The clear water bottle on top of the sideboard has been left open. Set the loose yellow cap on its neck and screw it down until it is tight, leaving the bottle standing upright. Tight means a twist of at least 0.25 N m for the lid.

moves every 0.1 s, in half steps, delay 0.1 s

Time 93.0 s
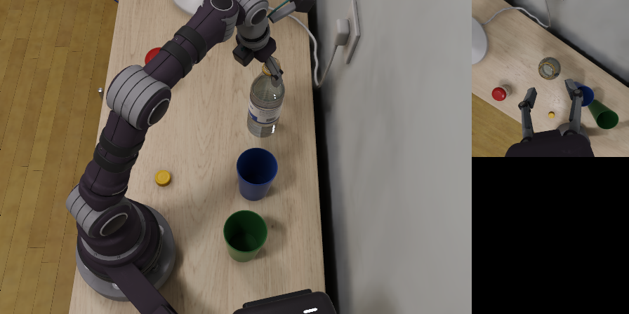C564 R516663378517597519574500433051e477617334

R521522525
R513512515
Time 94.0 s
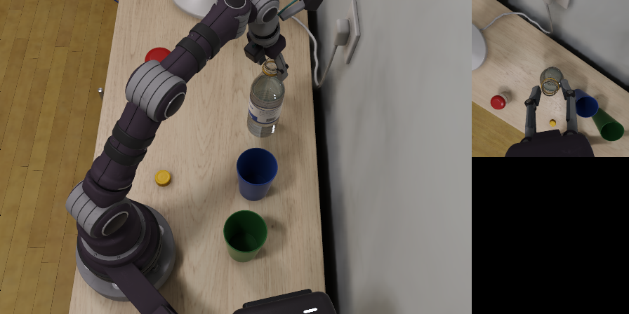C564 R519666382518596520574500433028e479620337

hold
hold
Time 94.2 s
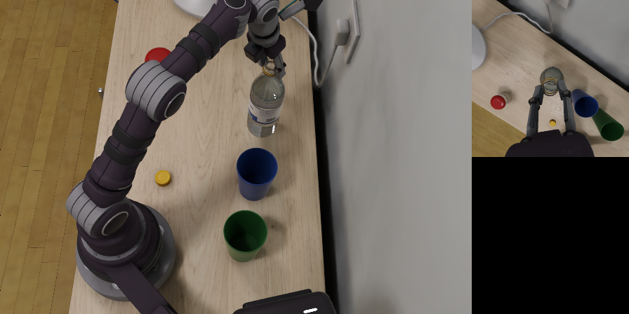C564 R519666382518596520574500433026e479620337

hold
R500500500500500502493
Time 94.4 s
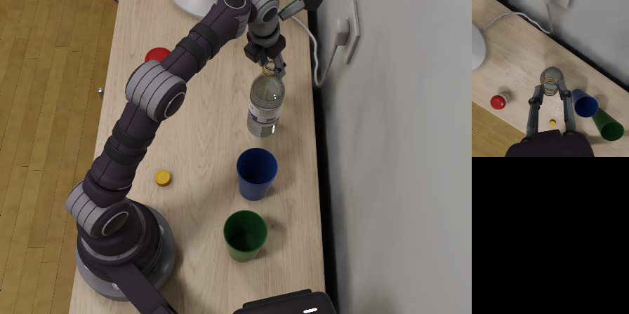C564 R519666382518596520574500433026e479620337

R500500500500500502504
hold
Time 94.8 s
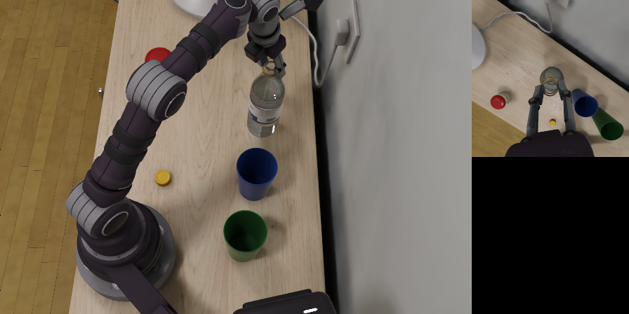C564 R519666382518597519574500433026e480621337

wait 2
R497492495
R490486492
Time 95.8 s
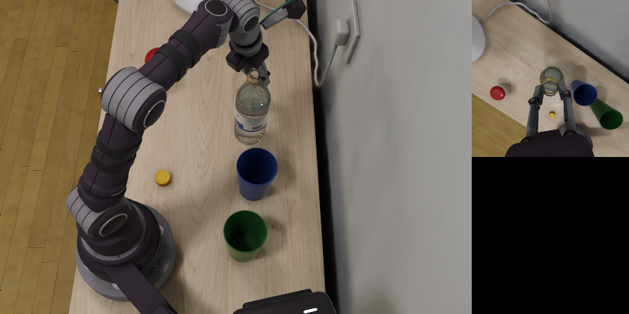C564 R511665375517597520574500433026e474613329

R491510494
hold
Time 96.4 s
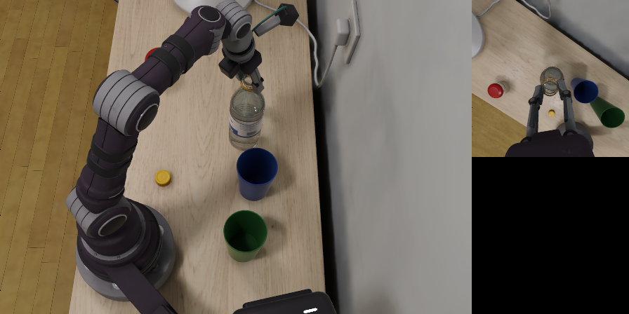C564 R510666375518597519574500433026e473613328

hold
hold
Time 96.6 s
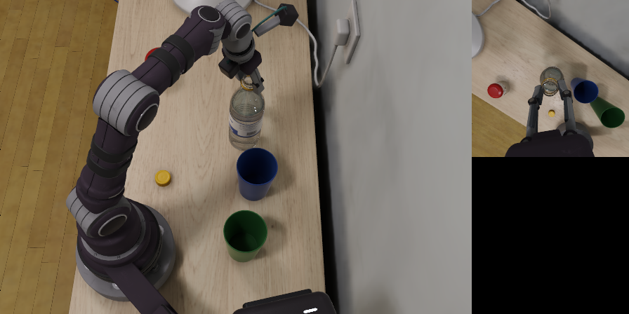C564 R510667375518597519574500433034e473613328

hold
hold
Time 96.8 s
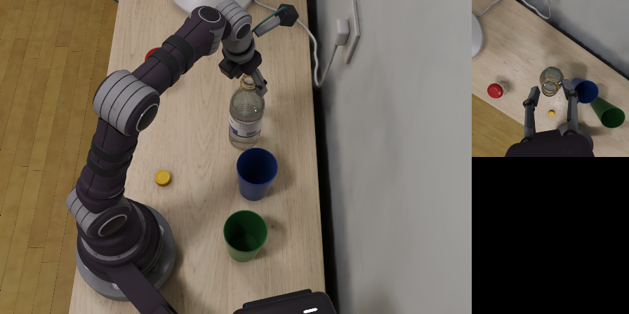C564 R510667375518597519574500433050e473613328

R498498498500498500500
R492492490498490500500
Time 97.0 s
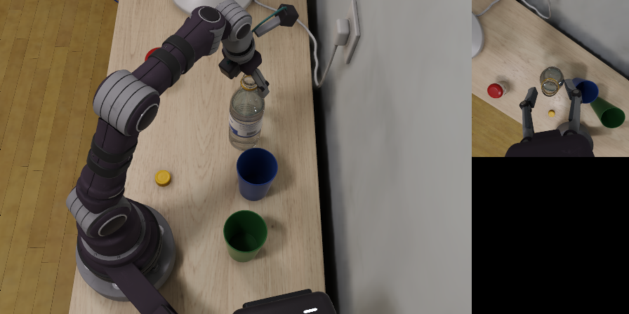C564 R510667374517597519574500433050e473613328

R481486477494476499500
R462484461488458497500
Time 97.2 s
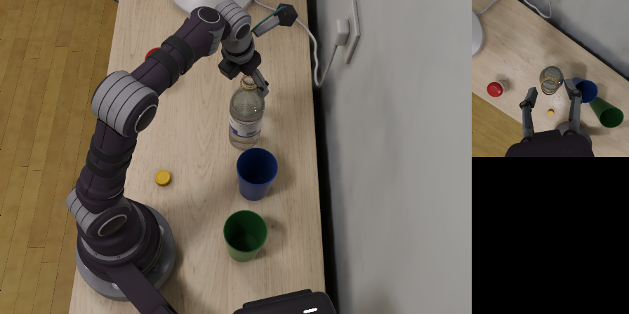C564 R508665372517597519579498439050e472612327

R446490449482440496500
R434514448479426495500
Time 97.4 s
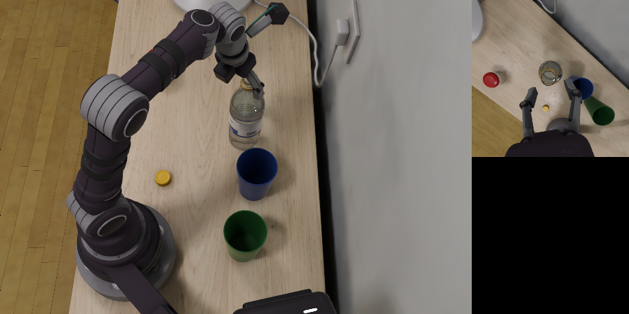C564 R505664369515597518586496449050e468611324

R427544451478418497500
R422570456478416497500
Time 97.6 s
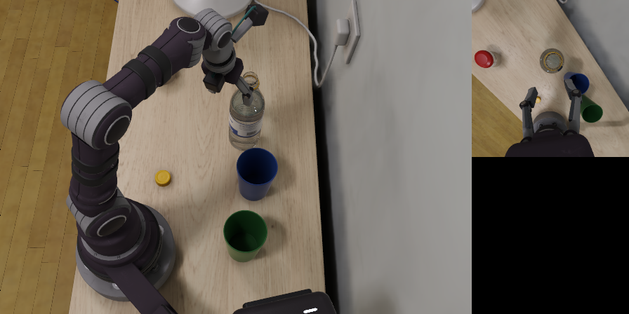C564 R499667365513598515595492470050e465609321

R419582457480414500500
R419588459479414501500
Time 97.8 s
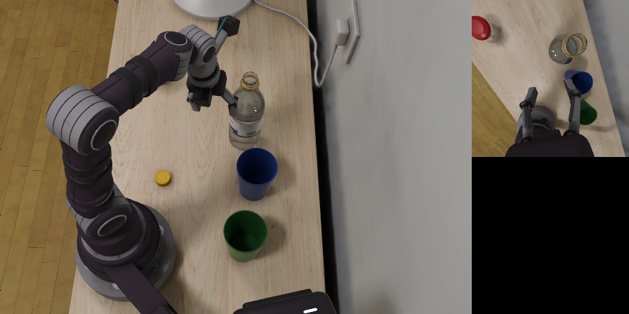C564 R492674362511599512599490495050e462609319

R421590460481414502500
R424594463483412504500
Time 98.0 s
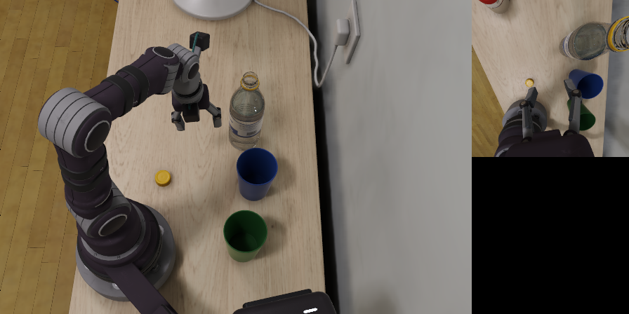C564 R484683357507599508596491526050e461609319

R428594463485414505500
R435592469487418505500
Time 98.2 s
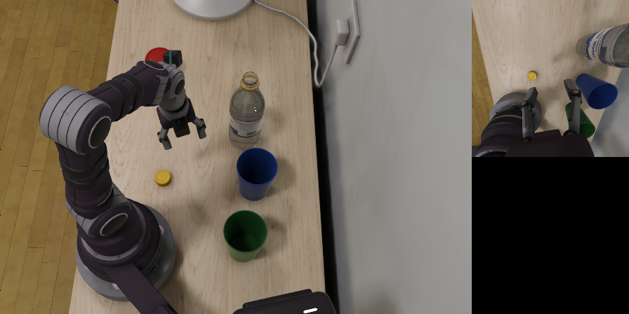C564 R479689355505600505589493544050e463609321

R445586473488424506500
R457570480490440506500
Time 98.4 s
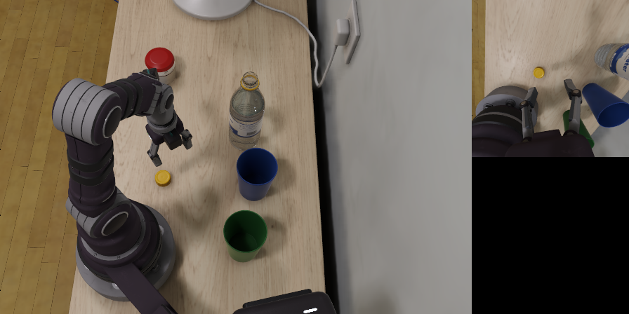C564 R473698352502600502574497567050e466610325

R472550486493458505500
R485528493497476503500
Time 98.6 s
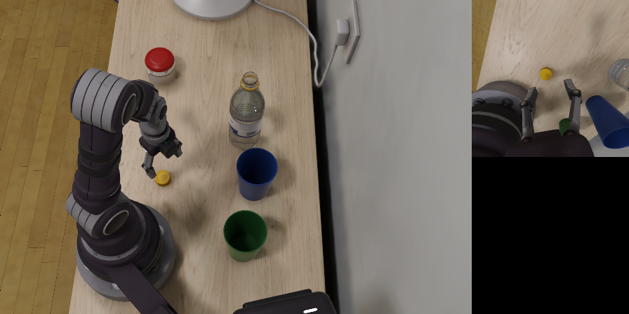C564 R471702351501600500567499574050e468612329

R495514497
hold
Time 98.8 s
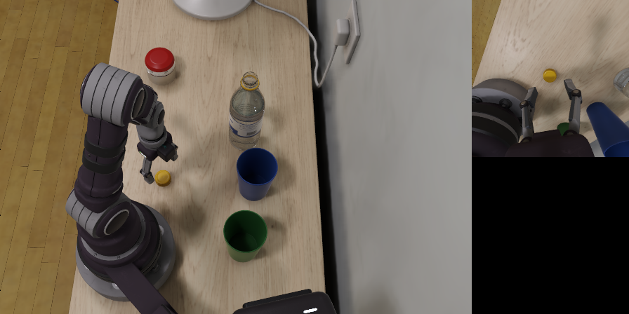C564 R471703351500600500563500578050e469613331

hold
hold
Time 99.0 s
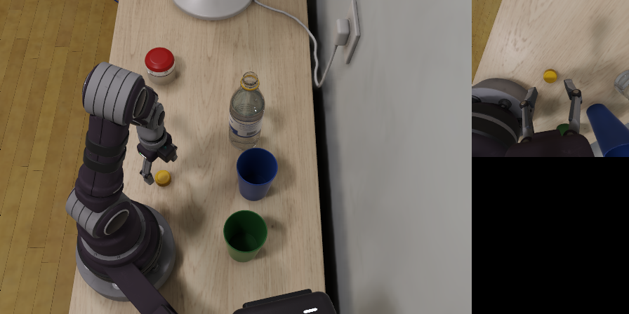C564 R471704351500600500563500578050e469613331

R500512500
R500528500500500500497
R500544502
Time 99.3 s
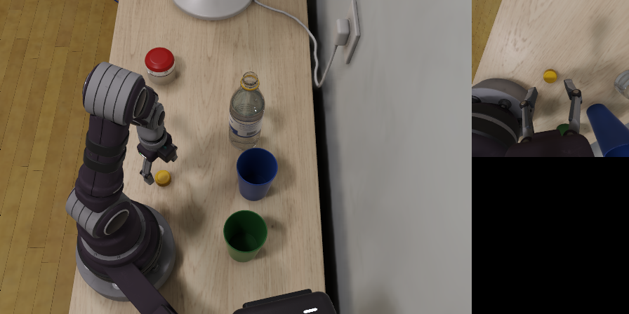C564 R471704351500600500563500578050e470614333

R500554502e539540548
R498550502
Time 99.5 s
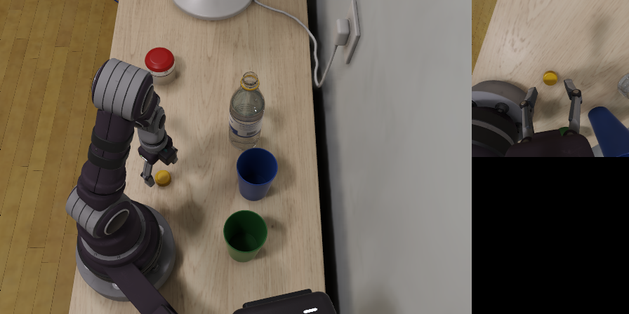C564 R471708351500600500563500578049e473617337

R498540500
R500524500
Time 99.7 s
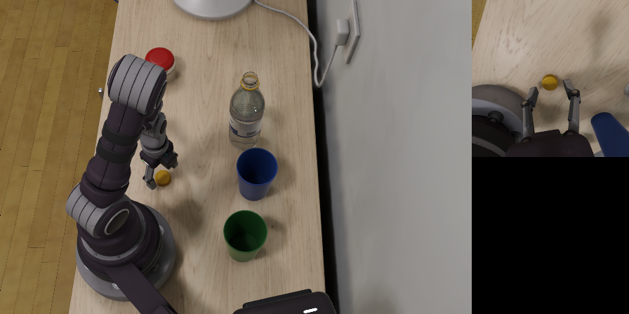C564 R471713351500600500563500578047e476620340

hold
hold
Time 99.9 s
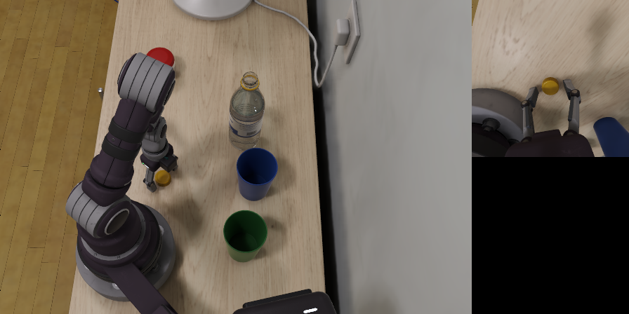C564 R471715351500600500563500578047e477621341

R500500500500500500460
R500500500500500500460
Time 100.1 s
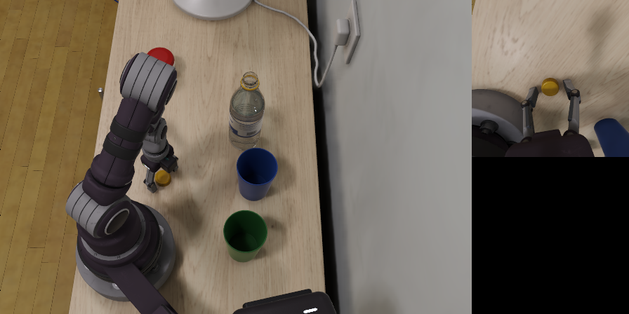C564 R471715351500600500563500578047e477622341

R500500500500500500460
hold
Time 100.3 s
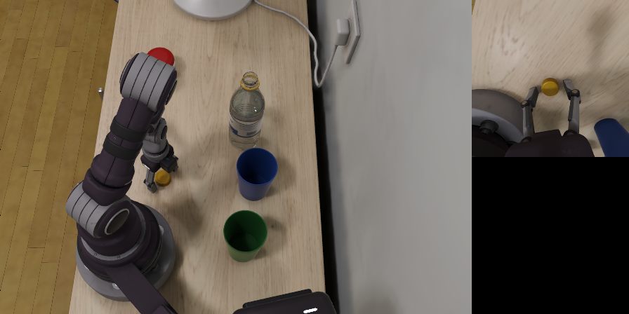C564 R471715351500600500563500578042e477622341

R500500500500500500460
R500500500500500500466
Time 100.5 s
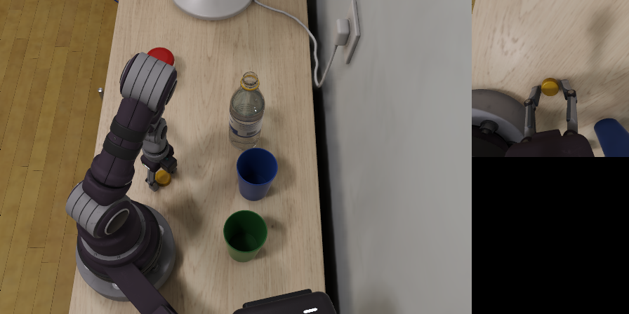C564 R471715351500600500563500578031e477622341

hold
hold
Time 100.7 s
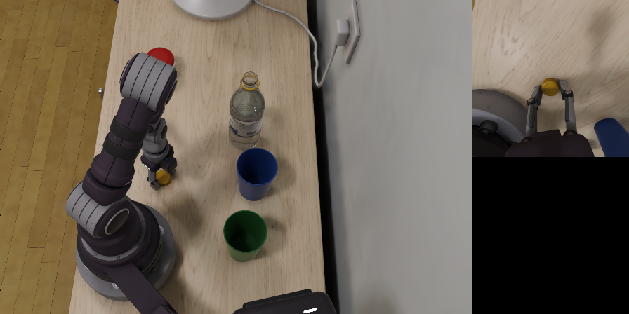C564 R471715351500600500563500578031e477622341

hold
hold
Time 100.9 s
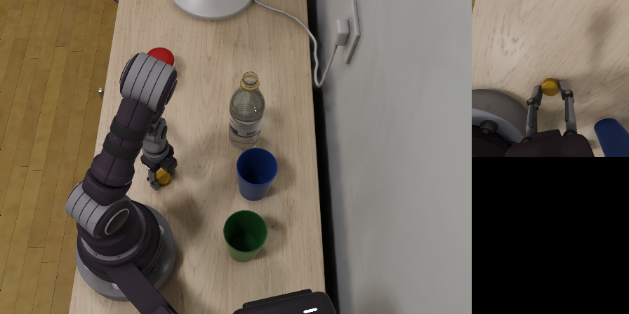C564 R471715351500600500563500578031e477622341

R502484500500496500500
R505464503500490500500
R510432508500480500500
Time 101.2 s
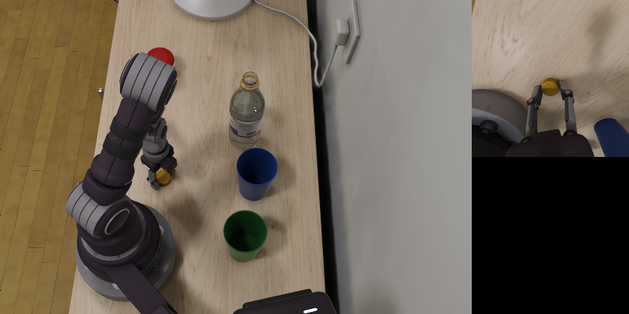C564 R471714351500600500562500578031e476620339

R517408514500472500500
R528388521500464500500
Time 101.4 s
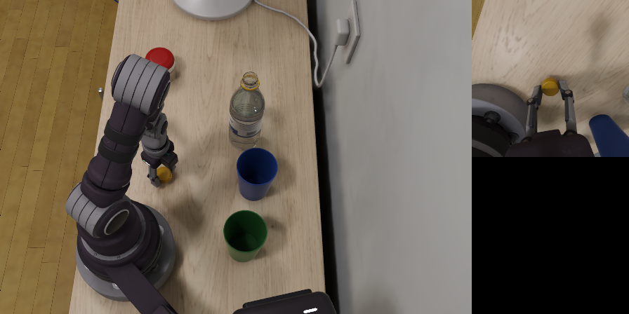C564 R472706352500600500556500583031e472615333

R537380525500460500500
R548378531500458500500
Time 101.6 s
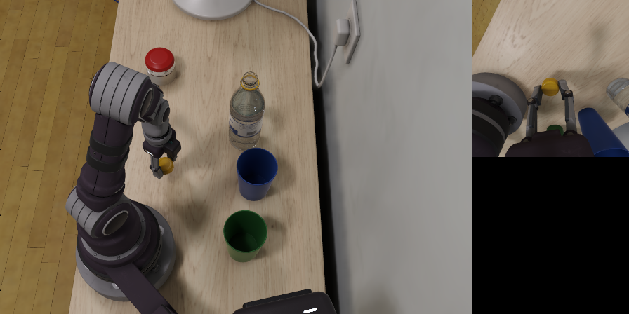C564 R474699354500600500549500587031e467611326

R555380537500458500500
R560382542500458500500
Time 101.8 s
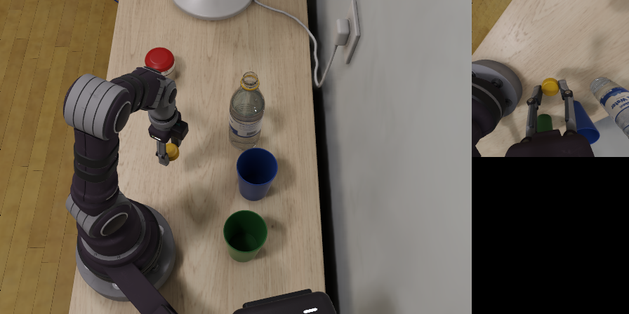C564 R478689356500600500538500592031e464609323

R564384543500460500500
R571390549498458498500
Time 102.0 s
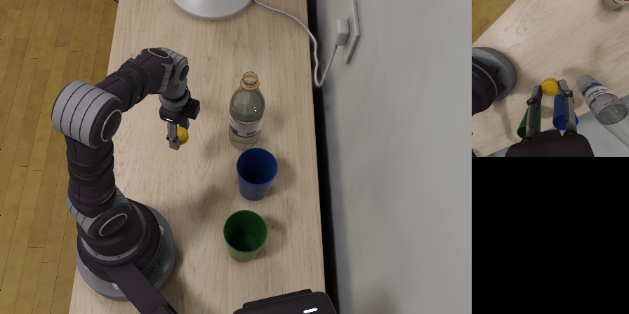C564 R483679360500600500527500596031e464609322

R576400552500458500500
R580418557500460500500
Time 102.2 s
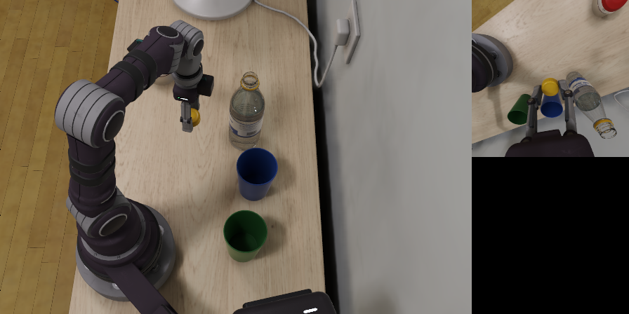C564 R489670364500600500516500599031e467610325

R578438556502464500500
R565462547500472498500
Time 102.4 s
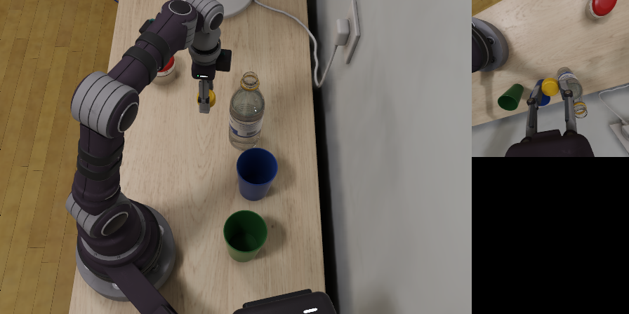C564 R496663369499600500504500600031e470613331

R549480536500478498500
R530492521
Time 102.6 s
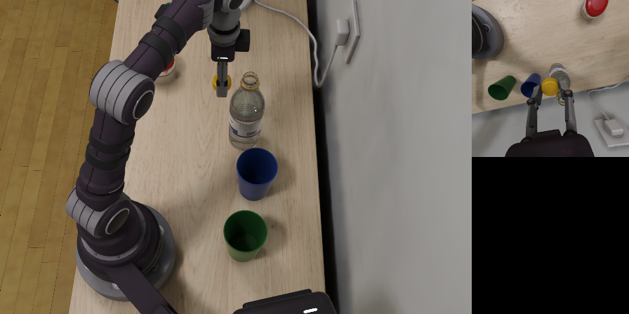C564 R502659373500600500495500600031e473616335

hold
hold
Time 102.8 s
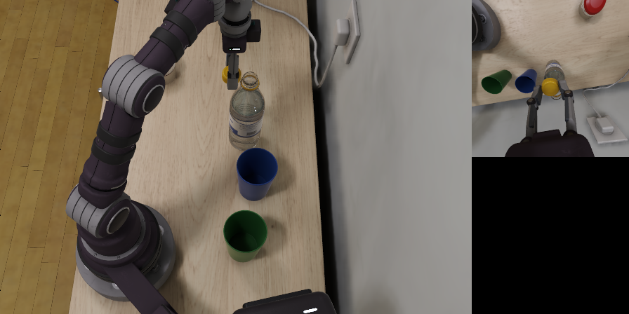C564 R503659374500600500492500600031e474618337

hold
hold
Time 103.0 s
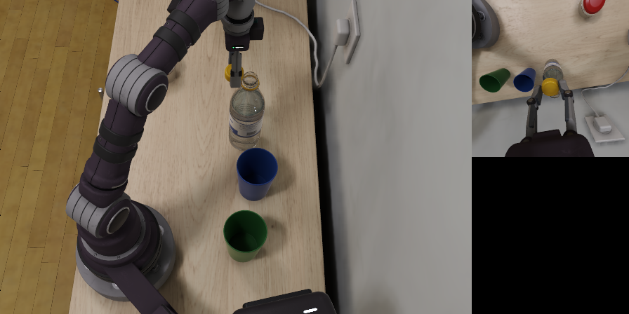C564 R504659374500600500492500600031e474618337

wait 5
R512502501
R526502504
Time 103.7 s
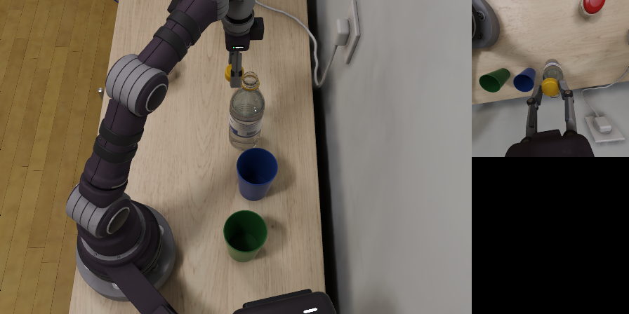C564 R504659374500600500492500600031e474618337

R536506504
R540510505
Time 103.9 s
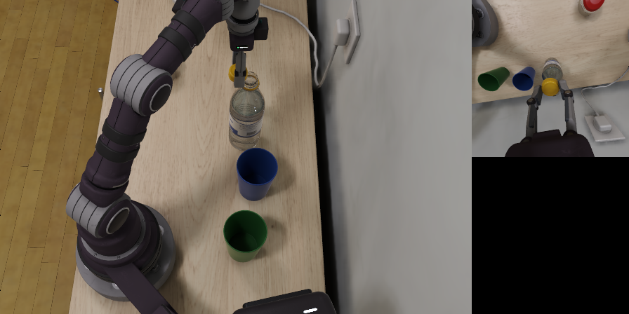C564 R508660375500600500492500600031e476620339

R530514505
R516516502
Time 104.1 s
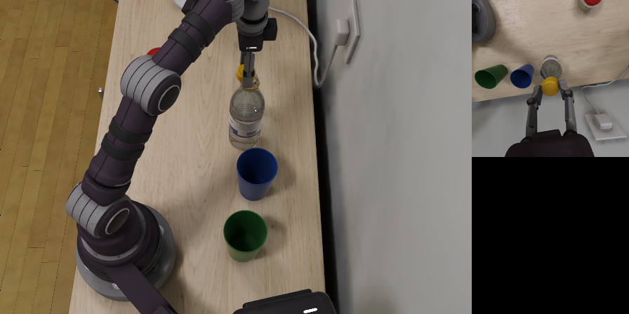C564 R510661375500600500492500600031e479622340

R506516501
R500514500
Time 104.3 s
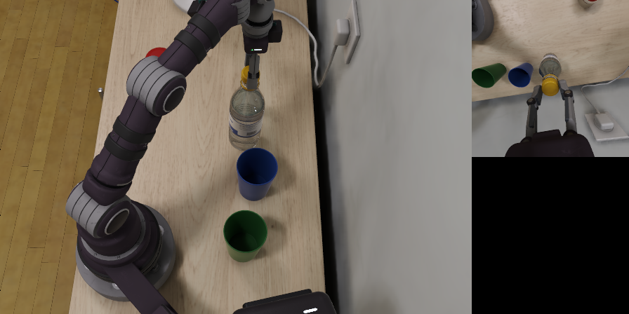C564 R510662375500600500492500600031e479622340

hold
hold
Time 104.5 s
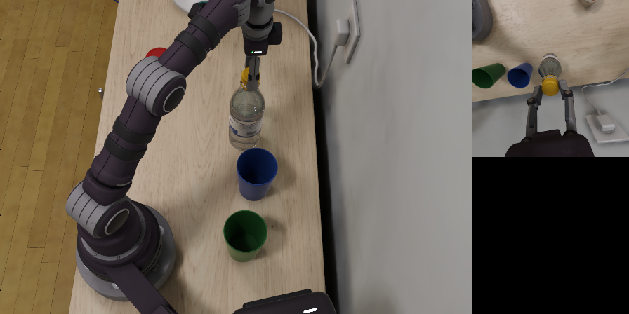C564 R510663375500600500492500600031e479622340

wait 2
R500504500
R500508500500502500500
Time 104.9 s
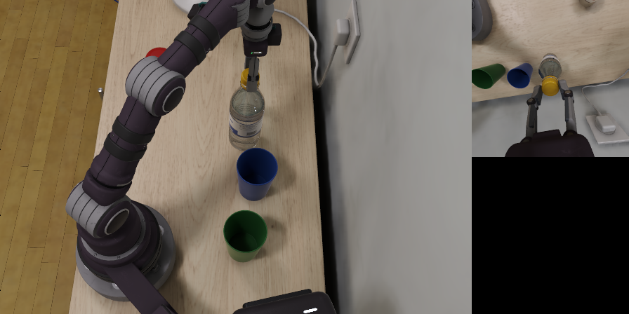C564 R510663375500600500492500600031e479622340

R500508500500514500500
R500506500500532500500
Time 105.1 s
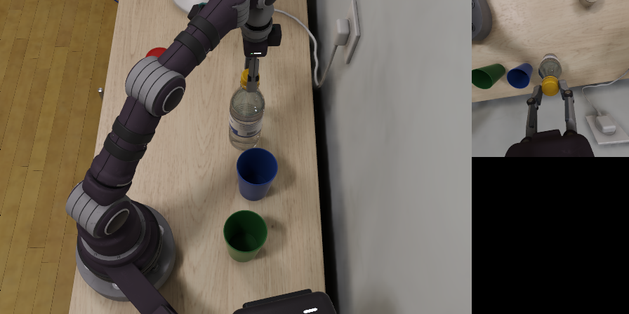C564 R510663375500600500494500600031e479622340

R500506500500570500500
R500506500500604500500
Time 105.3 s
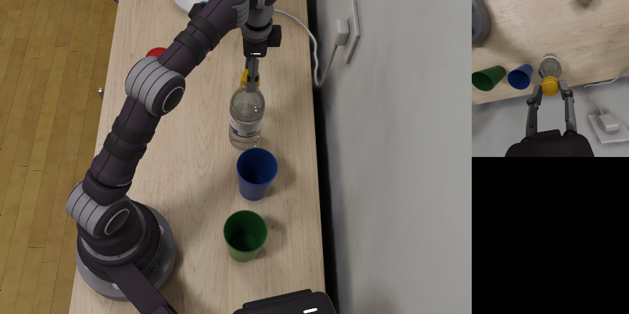C564 R510663375500600500503500600031e479622340

R500506500500632500500
R500508500500642500500e497516522
